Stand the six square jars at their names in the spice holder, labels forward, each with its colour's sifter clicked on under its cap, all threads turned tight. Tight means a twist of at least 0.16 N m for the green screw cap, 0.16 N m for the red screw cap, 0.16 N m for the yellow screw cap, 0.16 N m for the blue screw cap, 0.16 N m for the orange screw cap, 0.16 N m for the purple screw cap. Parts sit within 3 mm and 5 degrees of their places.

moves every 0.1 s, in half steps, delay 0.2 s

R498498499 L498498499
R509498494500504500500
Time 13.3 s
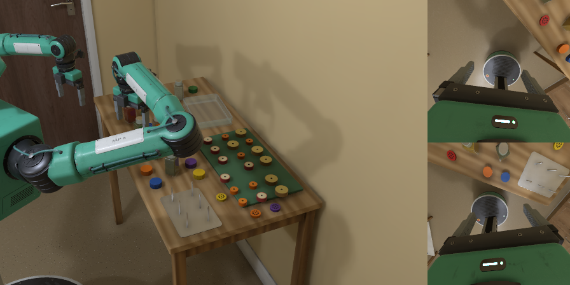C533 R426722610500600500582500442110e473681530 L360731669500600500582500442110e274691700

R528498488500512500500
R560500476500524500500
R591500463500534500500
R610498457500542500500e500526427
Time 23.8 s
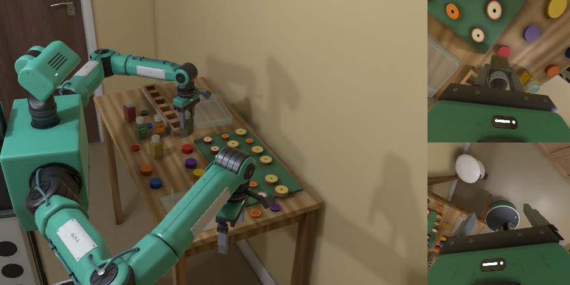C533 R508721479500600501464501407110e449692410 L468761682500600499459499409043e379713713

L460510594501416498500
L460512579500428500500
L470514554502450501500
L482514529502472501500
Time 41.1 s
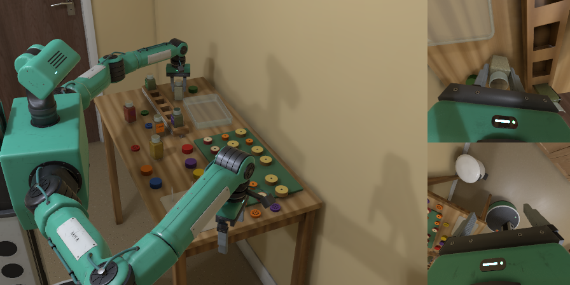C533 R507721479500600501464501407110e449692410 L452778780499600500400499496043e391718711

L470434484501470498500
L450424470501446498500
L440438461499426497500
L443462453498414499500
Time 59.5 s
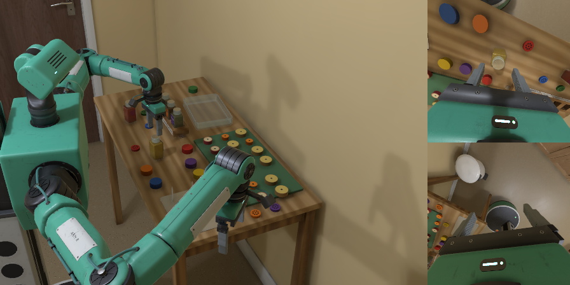C533 R507721479500600501464501407110e449692410 L439761660500600500444500583063e364713714

L498538499
L498524499
hold
hold
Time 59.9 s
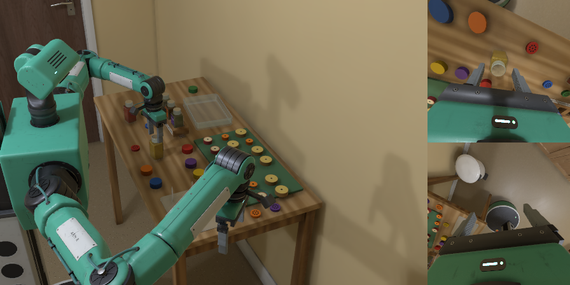C533 R508721479500600501464501407110e449692410 L439768660499600500443500583063e364715714

L497498501
L497504501
L497528501
L498552499
L498546499
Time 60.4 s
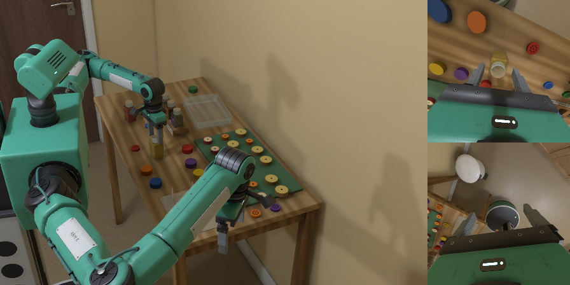C533 R507721479500600501464501407110e449692410 L439771660499600500443500583063e364715714

L498528499
L498510499
L498502499
hold
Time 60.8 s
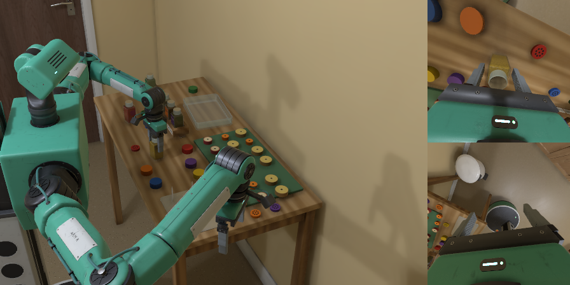C533 R508721479500600501464501407110e449692410 L439778660499600500443500582063e364717714

L497498501498500499468
hold
L498498499
hold
hold
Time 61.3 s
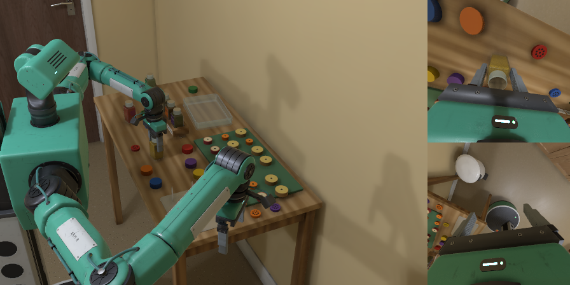C533 R507721479500600501464501407110e449692410 L439778660500600499443501582043e363717714

hold
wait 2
L499478502500498500500
L498454506500494500500
L499424523500480500500
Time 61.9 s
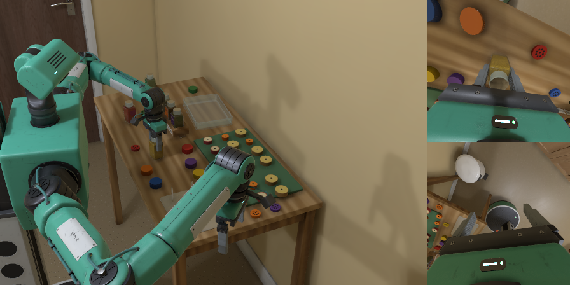C533 R508721479500600501464501407110e449692410 L439776660500600499443500582043e363716714

L497402544502464501500
L497402568502444501500
L498416591502426501500
L497436603500414500500
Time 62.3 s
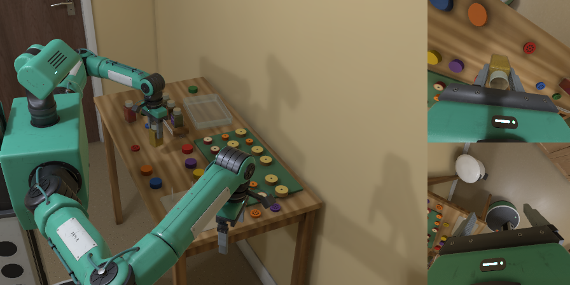C533 R507721479500600501464501407110e449692410 L439757669500600500423500564043e357711713

L495450609500408500500
L496462611502406501500
L496470611503406502500
L496478611503406499500
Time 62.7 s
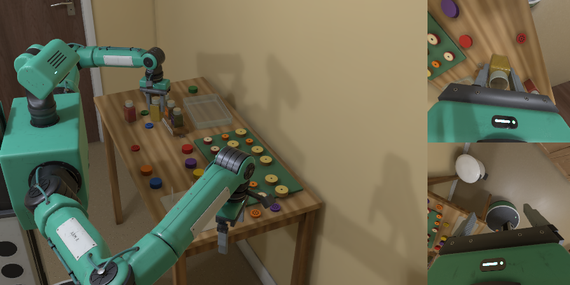C533 R507721479500600501464501407110e449692410 L438746690500600499400500509043e348707712

L496484611503406499500
L496488611502408501500
L496492611502408501500
L496496611503406499500
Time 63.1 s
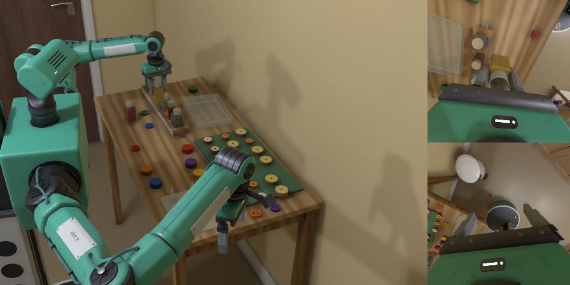C533 R507721479500600501464501407110e449692410 L437742714500600499420499440043e346706712

L496498611503406499500
L497500610503406502500
L498508608503408502500
L497542595503420499500
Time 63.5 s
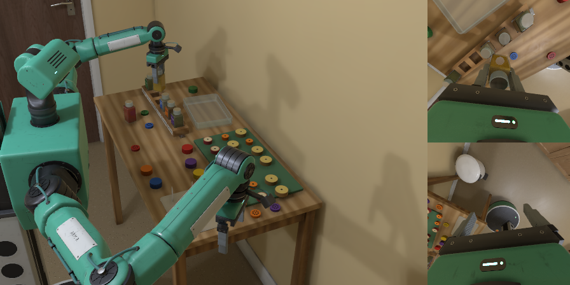C533 R507721479500600501464501407110e449692410 L435741739500600499480499402043e350707712

L497574578503434499500
L496592551502456501500
L499592523502478501500
L500570507
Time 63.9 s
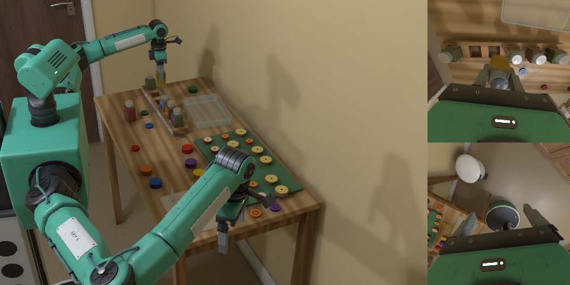C533 R507721479500600501464501407110e449692410 L434755760500600499538499408043e355710713

L498542499
L499516497501500498500
L499502497
hold
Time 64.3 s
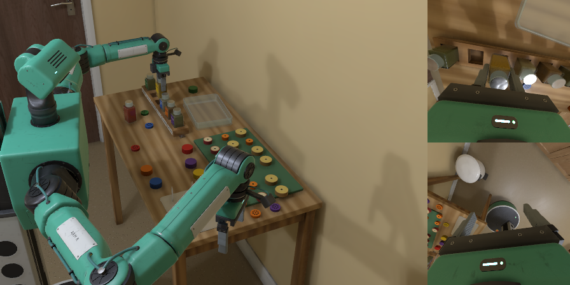C533 R507721479500600501464501407110e449692410 L435766761500600500542500409043e355711713

hold
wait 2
L498496496
L499496494
hold
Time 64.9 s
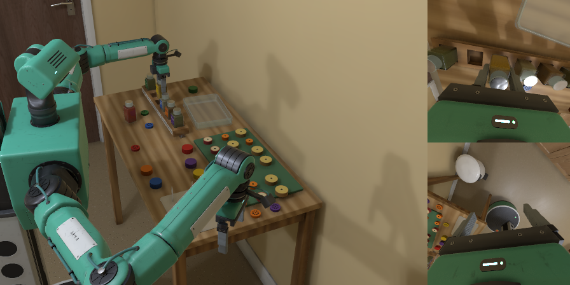C533 R507721479500600501464501407110e449692410 L435766761500600500542500409043e355711713

hold
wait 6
L492502494
L485508490
L488512492
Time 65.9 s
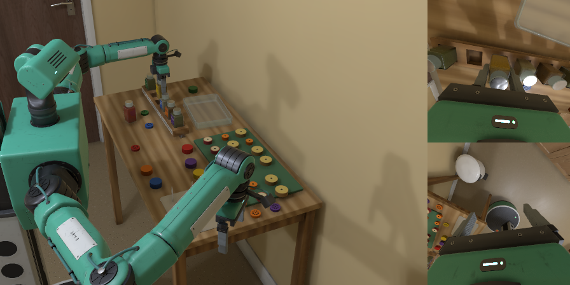C533 R507721479500600501464501407110e449692410 L435766761500600500542500409043e354711713

L496514495500500500500
L499522497
L498526499
L498524499
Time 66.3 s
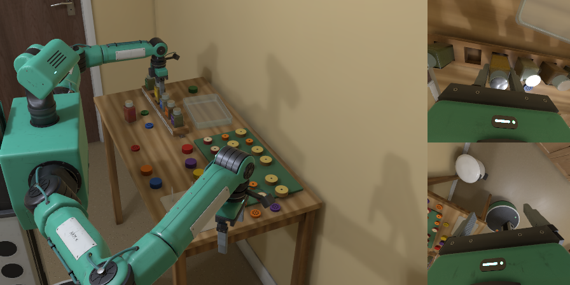C533 R507721479500600501464501407110e449692410 L433771760500600500542500409043e353710713

L498518499
L499508497
L498500496
hold
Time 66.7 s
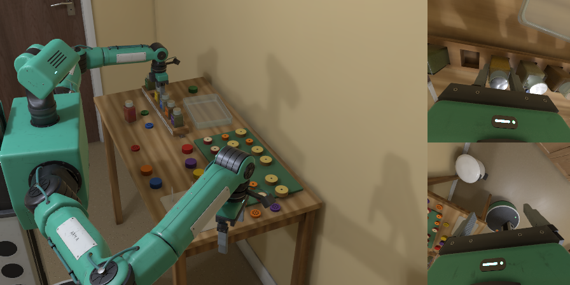C533 R507721479500600501464501407110e449692410 L433776760500600500542500409043e353711713

hold
L498500499499500502513
hold
hold
